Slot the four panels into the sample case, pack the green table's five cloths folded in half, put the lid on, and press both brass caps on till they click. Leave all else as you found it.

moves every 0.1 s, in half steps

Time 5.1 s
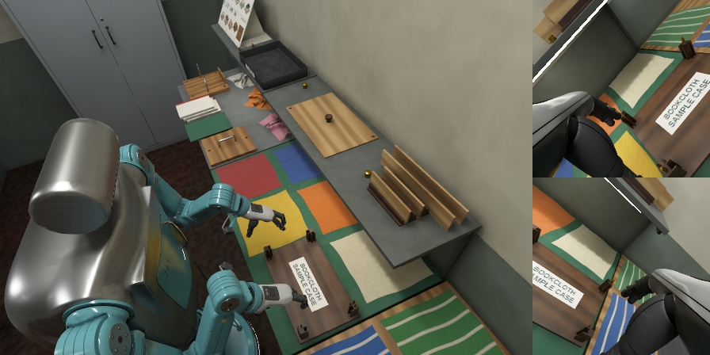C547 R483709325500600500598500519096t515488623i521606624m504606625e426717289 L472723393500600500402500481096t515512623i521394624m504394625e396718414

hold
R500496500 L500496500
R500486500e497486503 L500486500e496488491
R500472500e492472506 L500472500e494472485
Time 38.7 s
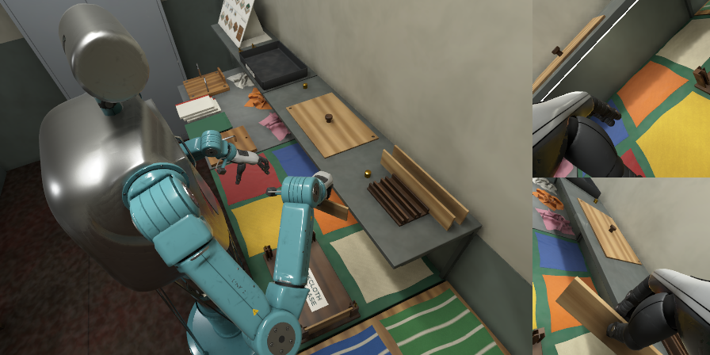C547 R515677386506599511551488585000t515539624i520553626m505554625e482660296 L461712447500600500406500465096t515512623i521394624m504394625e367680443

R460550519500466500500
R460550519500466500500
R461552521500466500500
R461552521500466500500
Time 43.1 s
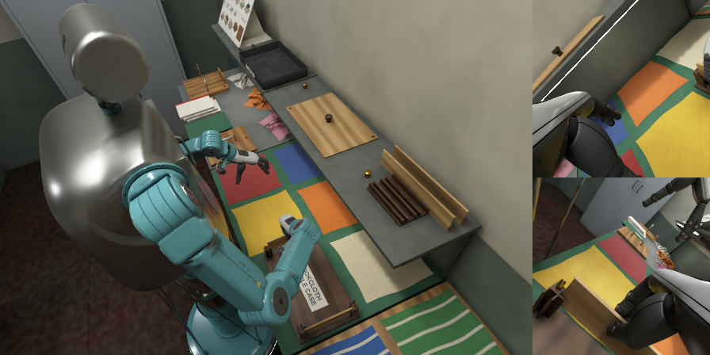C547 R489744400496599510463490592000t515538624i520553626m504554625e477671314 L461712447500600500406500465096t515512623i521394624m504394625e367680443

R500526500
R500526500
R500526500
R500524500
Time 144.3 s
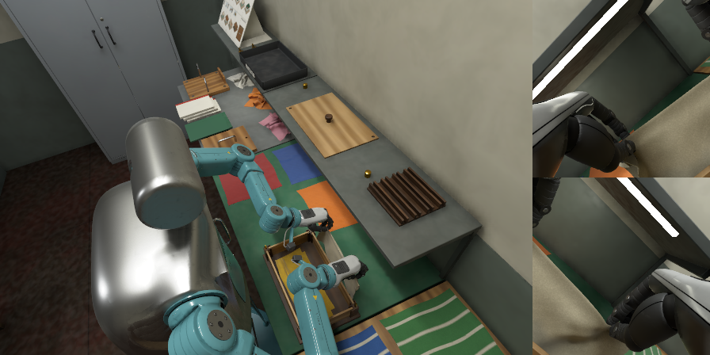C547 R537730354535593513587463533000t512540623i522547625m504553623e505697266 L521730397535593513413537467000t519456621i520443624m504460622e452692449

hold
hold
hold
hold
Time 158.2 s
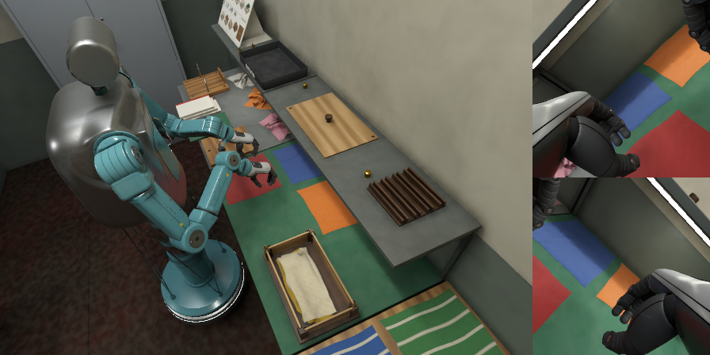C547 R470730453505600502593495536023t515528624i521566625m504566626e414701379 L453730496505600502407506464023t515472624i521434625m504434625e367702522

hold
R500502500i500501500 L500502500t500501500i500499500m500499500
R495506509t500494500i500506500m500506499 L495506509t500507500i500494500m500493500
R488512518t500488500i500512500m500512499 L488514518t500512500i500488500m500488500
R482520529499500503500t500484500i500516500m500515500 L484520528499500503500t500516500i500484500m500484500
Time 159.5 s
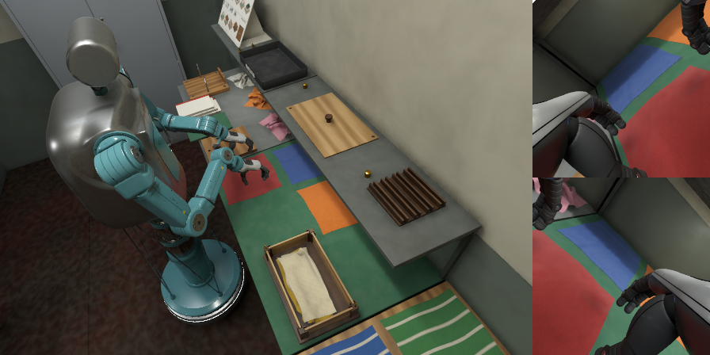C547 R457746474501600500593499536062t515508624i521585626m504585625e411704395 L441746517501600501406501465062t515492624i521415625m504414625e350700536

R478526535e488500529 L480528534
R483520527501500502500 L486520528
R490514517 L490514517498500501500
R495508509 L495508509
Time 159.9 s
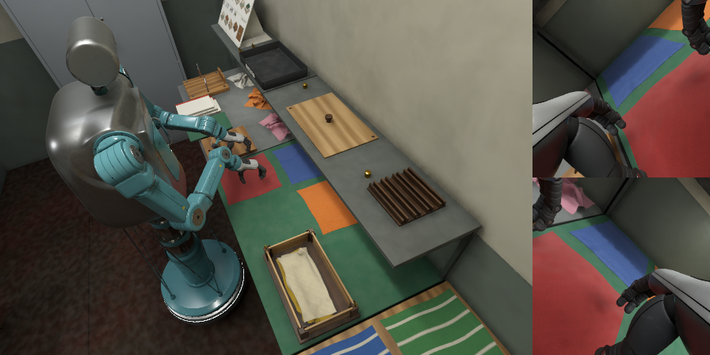C547 R454750479500600500593500535062t515508624i521585626m504585625e409704400 L438750522500600500406500465062t515492624i521415625m504414625e346698539

hold
hold
hold
R501514491499500503500 L499514492501500502500
R502530484 L499530483
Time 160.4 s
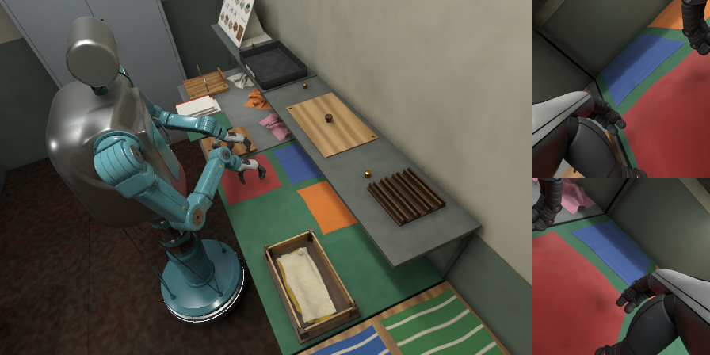C547 R454751479499600500593501536062t515508624i521585626m504585625e409704400 L438751521500600500406500465062t515492624i521415625m504414625e346698539

R501540487 L501540487499500503500
R502544495 L500542496
R500540500 L500540500
R500534500 L500536500
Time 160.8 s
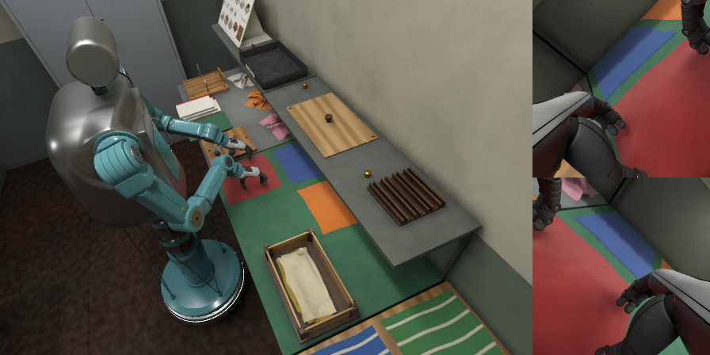C547 R454760477499600499593501535062t515508624i521585626m504585625e408704399 L438760520498600499407498465062t515492624i521415625m504414625e347700535

R500526500 L500526500
R500520500 L500518500
R500512500 L500512500
R500508500 L500510500
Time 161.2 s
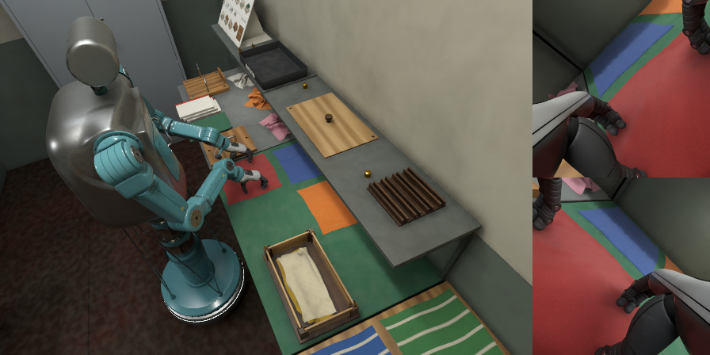C547 R454764477499600500593501535062t515508624i521585626m504585625e408704400 L438764520498600499407498465062t515492624i521415625m504414625e347701534

hold
Ri500501500m501501501
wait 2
R498504501t500504500i500498500m500498500 Lt500496500i500503500m500502501
R498506501t500506500i500495500m500495500 L499506498t500494500i500505500m500505501
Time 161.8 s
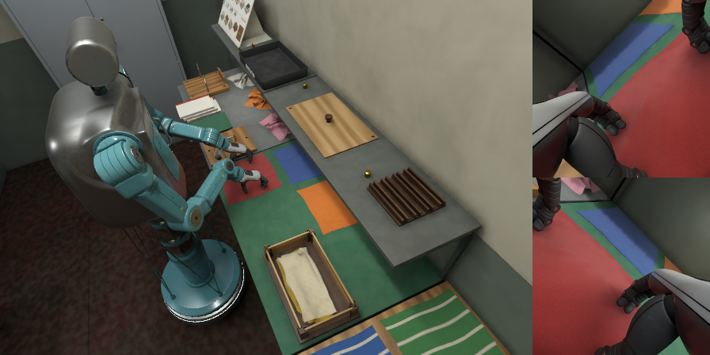C547 R454764477500600500594500535061t515508624i521585626m504584625e407704400 L438765520499600500407499465061t515491624i521415625m504415625e347701534

Li500505500
Rt500505500i500495500m500495500 L497506499t500495500i500505500m500505500
Ri500495500m500495500 Lt500496500i500505500m501505500
Rt500504500 Lt500496500i500505500
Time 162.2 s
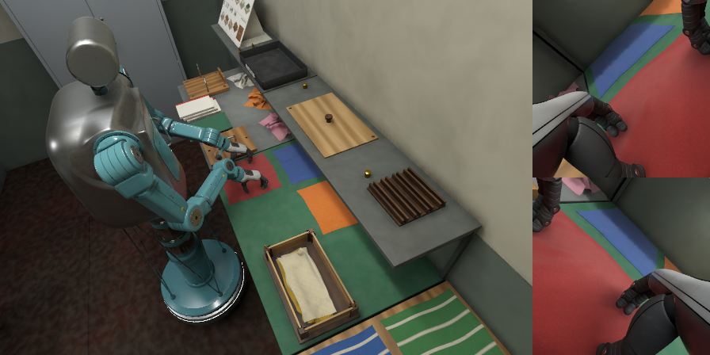C547 R454764477500600500594500535054t515513624i521582626m504582625e408704400 L438765520500600500407500465051t515485624i521421625m504417625e347701534

Rt500504500i500495500m501495500 Lt500496500i500505500m501500500
Rt500504500i500495500m501495500 Lt500496500i500505500
Rt500504500m500495500 Lt500496500i500505500
Rt500504500i500495500m500495500 Lt500496500
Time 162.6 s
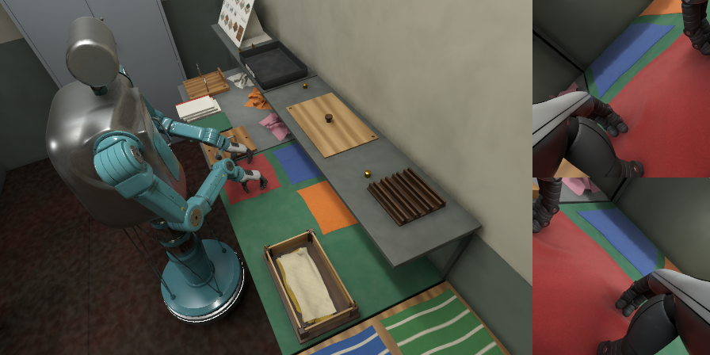C547 R454764477500600500593500535048t515515624i521580626m504578625e407704400 L438764520500600500407500464046t515481624i521423626m504417625e347701534

Rt500504500i500495500m500495500 Lt500496500i500501500
Rt500505500m500495500 Lt500496500
Ri500499500m500495500 Lt500496500
Rt500505500m500495500 Lt500496500
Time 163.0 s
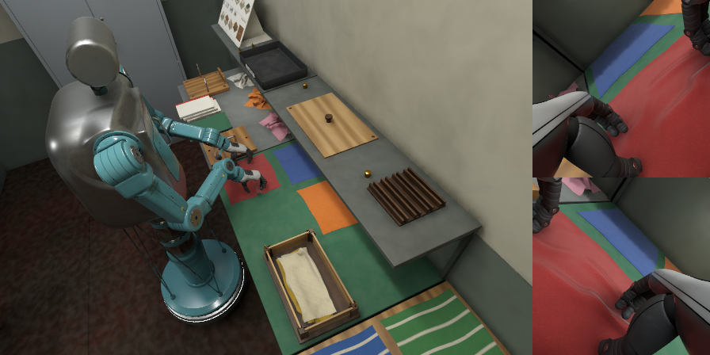C547 R454764477500600500593500535043t515518625i521579626m504573625e407704400 L438764520500600500407500464042t515477625i521423626m504417625e347701534

Rt500505500m500495500 Lt500496500
Rt500505500m500494500 Lt500496500i500501500
Rt500506500m500499500 Lt500495500
Rt500506499
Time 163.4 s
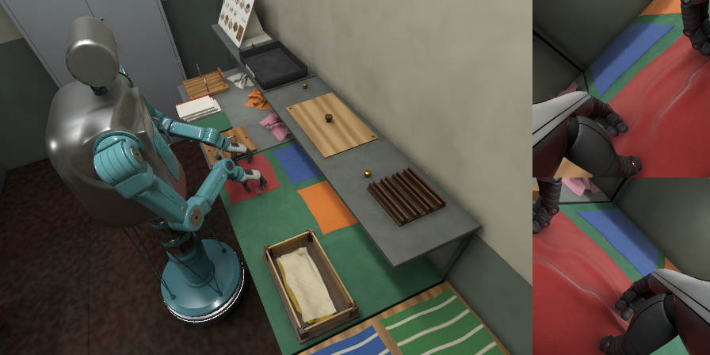C547 R454764478500600500593500536038t515522625i521579626m504572626e408704400 L438764520499600500407499464041t515475625i521422626m504417625e347701534

Rt500506499 Lt500494499
Lt500494499
Lt501494498i500504499m500502500
Rt500502501 Lt501485495i500511498m500505499
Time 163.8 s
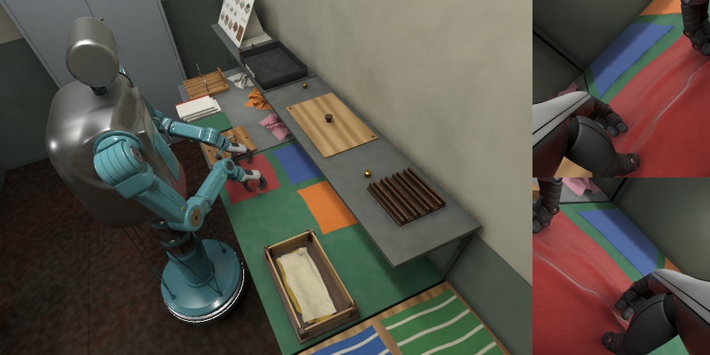C547 R454764478500600500593500536033t515528624i521579626m504573626e408704400 L438764520499600500407499465035t515470624i521423626m504417625e347701534

Rt500502501 Lt502477491i500518496m500509498
Rt500503501 Lt502477491i500518496m500510498
Rt500505500 Li500512497m500509499
Rt500506500 Lt501493498i500506499m500507500
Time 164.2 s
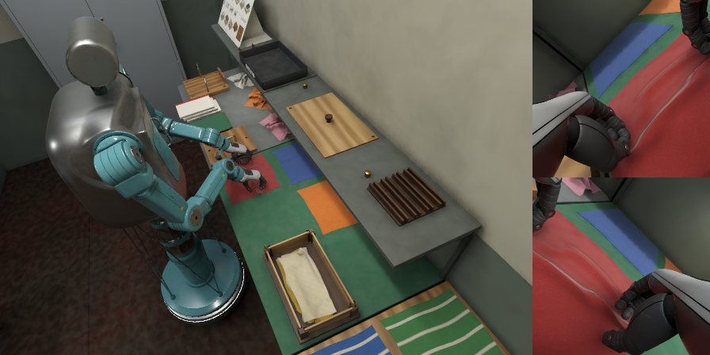C547 R454764477499600500593501536032t515529625i521579626m504573626e407704400 L438765520499600500406499465001t517448616i521439622m504425623e347701534

Rt500507499 Lt501495499i499506499m500506500
Rt500504499i500498500 Lt501494498i499507498m500506499
Rt501515495i500490498m500494498 Lt501492497i499509497m500506499
Rt503525491i500483497m500490497 Lt501492497m500506499
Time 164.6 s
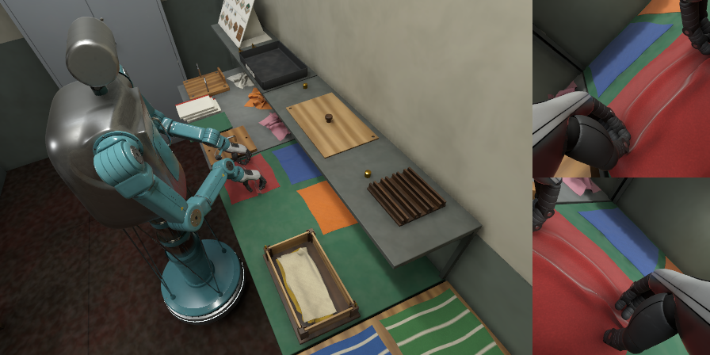C547 R454764477499600500593501536026t515533625i521576626m504573626e408704400 L438765520499600499406499465000t516447617i520440623m504430623e347701534

Rt503528488i500481496m500488497 Lt501492497i500510497
Lt502491497i500511497m500503500
Rt501510496i500490498m500494499 Lt499516507i501494503m500497503
Rt501509496i499490497 Lt499512507i500499502m500500503
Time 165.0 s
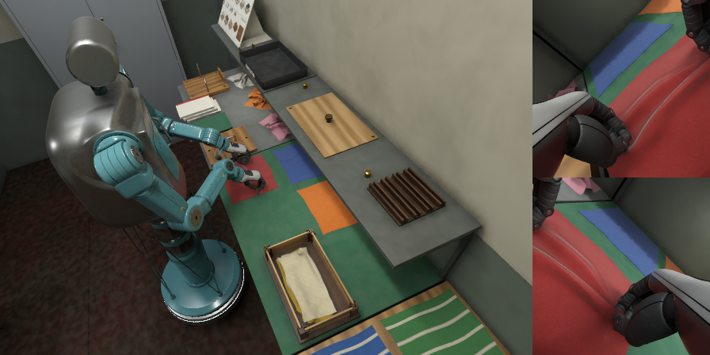C547 R454765477499600500593501536000t517553618i521565624m504563623e407704400 L438765520499600499406499465000t516448619i521440624m504434623e347701534

Rt501510496 Li500500502m500501502
Rt501511495i499489496m501494498 Lt500502502i500501501m500503501
Ri500488496m501493498 Lt500496501i500503501m500504501
Li500504500m500504500
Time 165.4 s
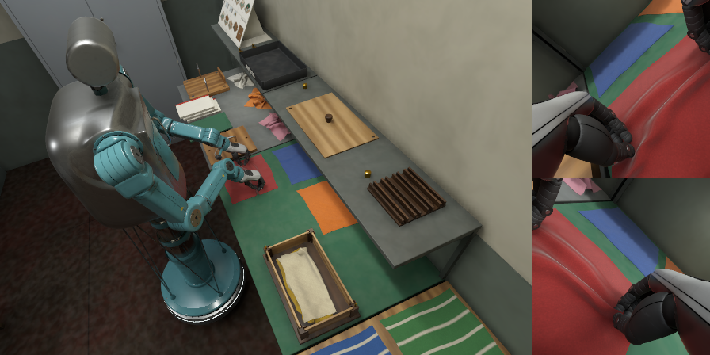C547 R454765477499600500593501536000t517554618i521565624m504563624e407704400 L438765520499600500406499465004t515458625i521442625m504435625e347701534

Lt500495499i500504500m500505500
Rt501511495 Li500506500m500501500
hold
Li500507500
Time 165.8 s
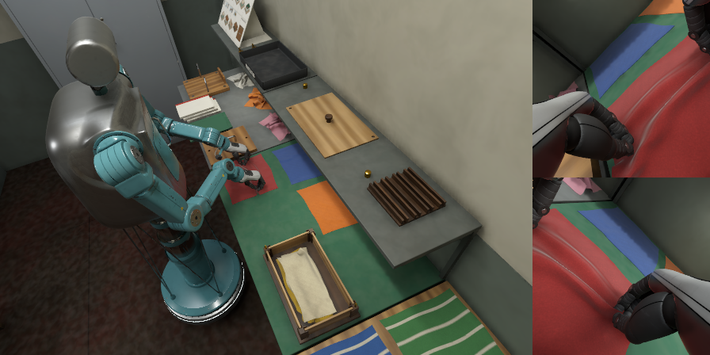C547 R454765477499600500593501536000t517554619i521566624m505563624e407704400 L438764520499600500406499465000t514455625i521445627m504437626e347701534

Rt501511494i499487496m500493497 Li500507499
Lt502490496i499511496m500505498
R502502499t501509495i499488496m500494498 L497506497500500500500i499507497m500504498
R502498499500500500500t500493502i500497499m500502500 L497500497t501504500i500498499m500496500e498498505
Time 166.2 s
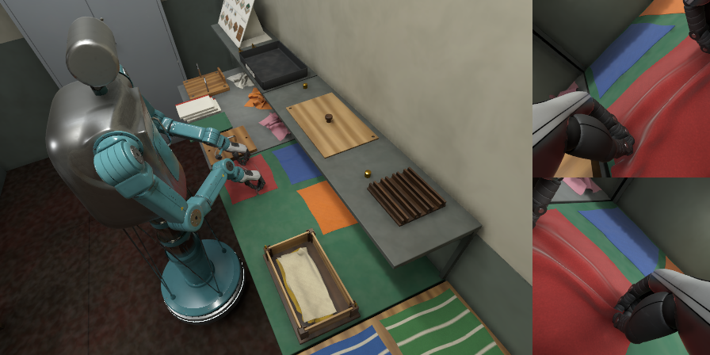C547 R454765477499600500593501536000t517554619i521566624m505562624e407704400 L438764520500600500407500464000t514453624i521446627m504440624e347701534

R502494499499500498500t499471506i500509501m500513501 L497496499500500500500t501523501i500485500m500485501e499498507
R502492499t499463506i500514501m500515501 L500492500t501533501i501475500m500482501e500498504
R500490500t499467504i500515501m500515501 L500490500t501526500i500481499m500485500e499498503
R500488500t499481500 L500488500t500516499i500486499e499498503
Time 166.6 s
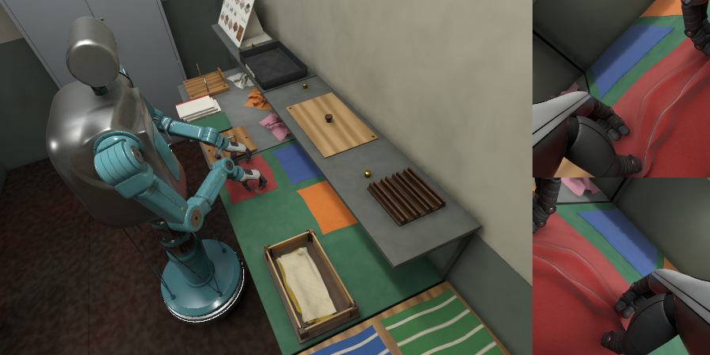C547 R454763477500600499593500536040t516522625i521577625m504576625e407704399 L438763520500600500407500464041t515480625i522425626m504423625e347700535

R500488500t499492500 L500488500e500498504
R500490500 L500490500
R500492500 L501492502
R500494500 L501494502
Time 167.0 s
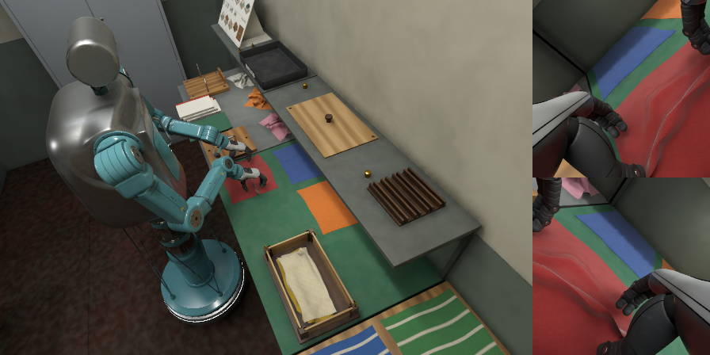C547 R454761477500600499593500536052t515513625i521580625m504580625e408704399 L438761520500600500407500464051t515486624i521420626m504419625e347700535

R500496500 L502494499
R503498501 L503498501
R503500501502500499500 L504500500
R503500501 L503500501
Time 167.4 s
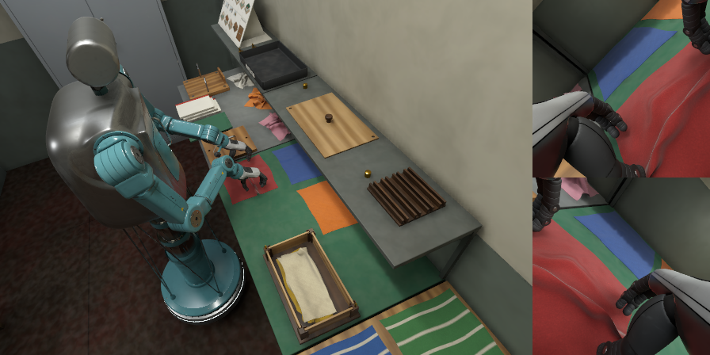C547 R454760477500600500593500536052t515513625i521580625m504580625e408704399 L438760520500600500407500464052t515486624i521420626m504419625e347700536

L500500500
R500504500 L500504500
R500508500 L500508500
R500510500 L500510500
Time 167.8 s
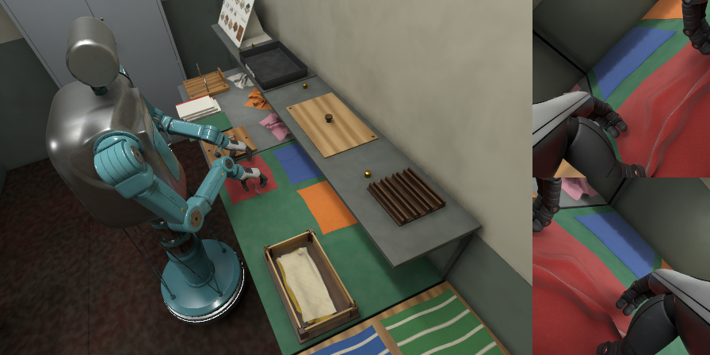C547 R455761477500600500593500536052t515513625i521580625m504580625e408704399 L438761520500600500407500464052t515486624i521420626m504419625e347700535

R500510500 L500512500
R500512500 L500512500
R500512500 L500510500
R498510501 L500510500
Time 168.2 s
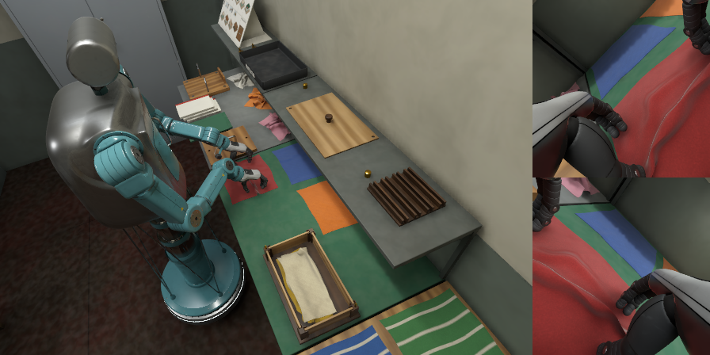C547 R455763477500600500593500536052t515513625i521580625m504580625e407704399 L438763520500600500407500464052t515486624i521420626m504419625e347700535

R498508501 L500508500
R500506500 L499506498
hold
R500504500 L500502500
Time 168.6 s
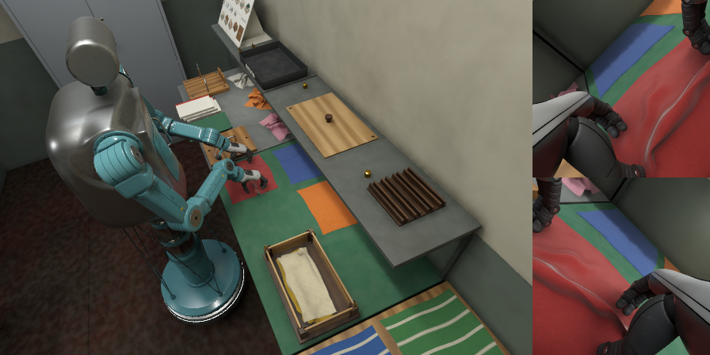C547 R454764477500600500593500536052t514513625i521580625m504580625e407704400 L438765520500600500407500464052t515486624i521420626m504419625e347700534

hold
Lt500501501
Rt501500499 L500502500
Rm499501500
L501500502499500507500
